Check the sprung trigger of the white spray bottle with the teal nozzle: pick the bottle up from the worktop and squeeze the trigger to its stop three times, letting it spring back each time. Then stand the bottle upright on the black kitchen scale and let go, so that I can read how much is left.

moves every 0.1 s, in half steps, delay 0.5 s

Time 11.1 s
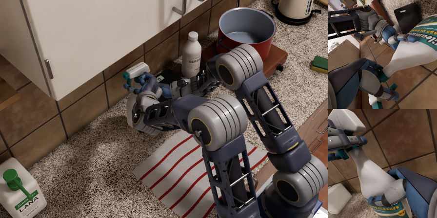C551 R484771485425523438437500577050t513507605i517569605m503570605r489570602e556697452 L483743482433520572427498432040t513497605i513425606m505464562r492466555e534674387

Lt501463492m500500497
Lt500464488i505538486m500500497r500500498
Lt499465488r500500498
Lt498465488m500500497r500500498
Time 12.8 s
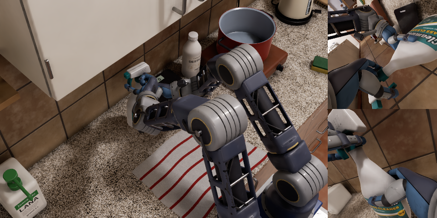C551 R484771485425523438437500577050t512507605i517569605m503570605r489570602e556697452 L483743482433520572427498432048t515501604i512417605m505464559r492466553e534674387

Li500501500m500500501
Lt500496500i500505500
Lt500488500i500511500
Lt500488500i500511500
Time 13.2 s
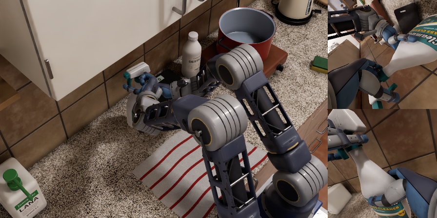C551 R484771485425523438437500577050t512507605i517569605m503570605r489570602e556697452 L483743482433520572427498432049t513503605i513419606m505464562r492466555e534674387

Lt500499500i500510500
Lt500489500i500512500m500500499r500500499
Lt501473497i502526497m500500497r500500497
Lt502458492i503535492
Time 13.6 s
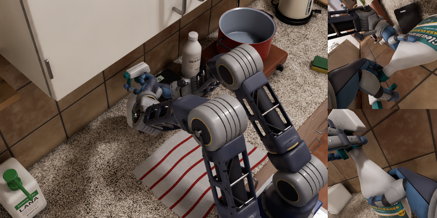C551 R484771485425523438437500577050t512507605i517569605m503570605r489570602e556697452 L483743482433520572427498432042t513499605i513424606m505464562r492466555e534674387

Lt502462492i504535491m500500497
Lt500463488i505538486m500500497r500500498
Lt500464487i506539485r500500498
Lm500500497r500500498
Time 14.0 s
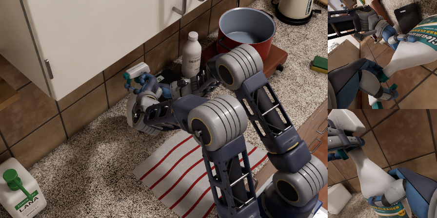C551 R484771485425523438437500577050t512507605i517569605m503570605r489570602e556697452 L483743482433521572427498432036t514495605i513429606m505464561r492466554e534674387

Lt498472492i503531491
Lt499490499i502510499m500500501r500500501
Lt500501500i501498500
Lt500503500i500497500
Lt500502500i500498500
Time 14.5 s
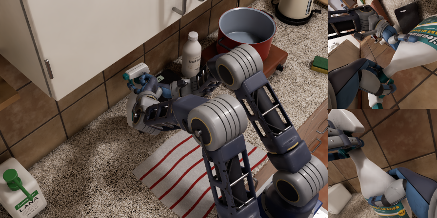C551 R484771485425523438437499577050t512507605i518569605m503570605r489570602e556697452 L483743482433520572427498432026t516487605i513432606m505464557r492466551e534674387

Lt500509500i500491500m500500502r500500502
Lt498509500i499490500m500500503r500500503
Lm500500503
Lt498501500i499501500m500500503r500500502
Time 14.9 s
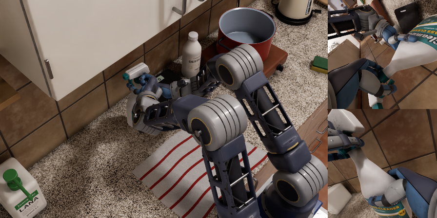C551 R484771485425523438437500577050t512507605i517569605m503570605r489570602e556697452 L483743482433520571427498432036t516494605i514426605m505464558r492466552e534674387

Lt499498500i500504500
hold
hold
hold
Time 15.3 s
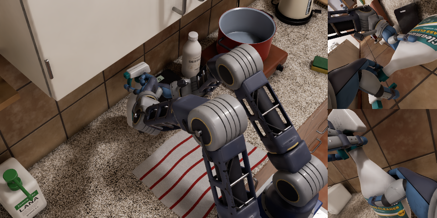C551 R484771485425523438437500577050t512507605i517569605m503570605r489570602e556697452 L483743482433520572427498432051t514503605i513416605m505464560r492466554e534674387

Lt500495500i500506500
Lt500489500i500513500
Li500512500
Lt500502500i500503500
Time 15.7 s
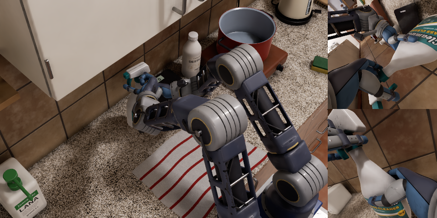C551 R484771485425523438437500577050t512507605i517569605m503570605r489570602e556697452 L483743482433520572427498432048t513502605i513419605m505464562r492466555e534674387

Lt500488500i501513500m500500499r500500499
Lt501472497i502528496m500500497r500500497
Lt502459492i503537491
Lm500500497
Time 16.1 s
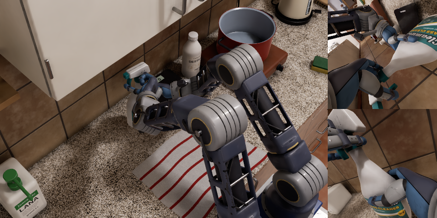C551 R484771485425523438437500577050t512507605i517569605m503570605r489570602e556697452 L483743482433520572427498432039t513497605i513426605m505464562r492466555e534674387

Lt500463488i506538486m500500497r500500498
Lr500500498
Lt499464488m500500497r500500498
Lt498472492i504530491
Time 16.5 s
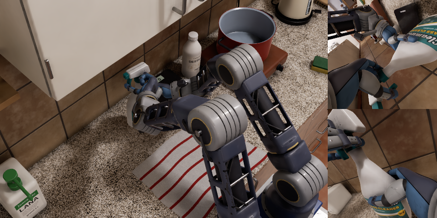C551 R484771485425522438436499577050t512507605i518569605m503570605r489570602e556697452 L483743482433521572427498432028t516489605i512433605m505464560r492466553e534674387

Lt499490499i501511499m500500501r500500501
Lt500501500i500499500
Lt500503500i500497500
Lt500502500i500498500
Lt500510500i500489500m500500502r500500502
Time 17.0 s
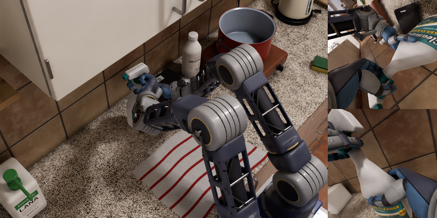C551 R484771485425523438436499577050t512507605i518569605m503570605r489570602e556697452 L483743482433520572427498432027t516488605i512433605m505464556r492466550e534674387

Lt498510499i500488499m500500503r500500503
Li501491499m500500504
L504498495t498502500i501500500r500500502
L517494482t499499500i501501500
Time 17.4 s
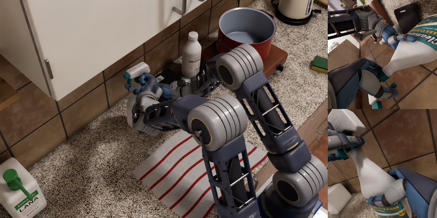C551 R484771485425523438437500577050t512507605i518569605m503570605r489570602e556697452 L483743482433520571427498432039t515497605i512426605m505464558r492466552e534674387

R504494502500502500500 L531490466
R515496516500508500500e498500499 L548484450
R530500534500516500500 L557480439
R545504554500526500500 L552482445
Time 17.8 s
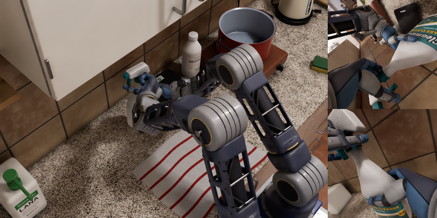C551 R484771485425523438437500577050t512507605i517569605m503570605r489570602e556697452 L483743482433520572427498432053t513506604i512417606m505464562r492466555e534674387

R557506571500534500500 L539486459
R563506578500538500500 L521492479
R563506578500538500500m501488497r500495499 L508496493
R561508577501538498500
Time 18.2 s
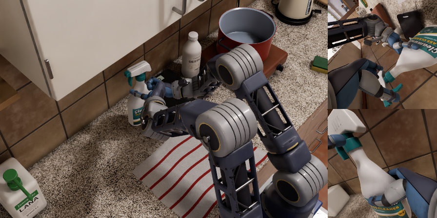C551 R487772489421523443441500581050t513507605i517569605m503570605r489570602e557697452 L492740472433520572427498432049t513504604i513421607m505464562r492466555e540669377

R561510577501538498500 L501498498
R561514577500538500500
R556520573500536500500
R543520553501526498500
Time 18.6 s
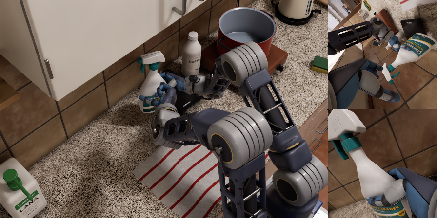C551 R499774506409523466465500594050t513507605i517569605m503570605r489570602e561697456 L497739466433520571427498432049t513504604i513421607m505464562r492466555e543666372

R527516532500516500500
R514508518500510500500
R506502507
R502496501
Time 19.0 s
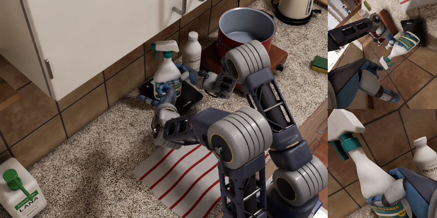C551 R512778523403523492492500600049t513507605i517569605m503569605r489570602e563700460 L497739467433520572427498432049t513504604i513421607m505464562r492466555e543667372

hold
hold
R502506496502500501500
R502518496
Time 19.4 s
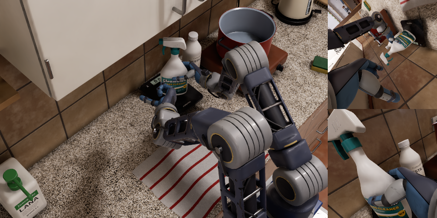C551 R515781529403524500500500600049t513507605i517569605m503569605r489570602e563703462 L497739467433520572427498432049t513504604i513421607m505464562r492466555e543667372

R502524496502500501500
R502520496
R502510496502500501500
Rt503536492
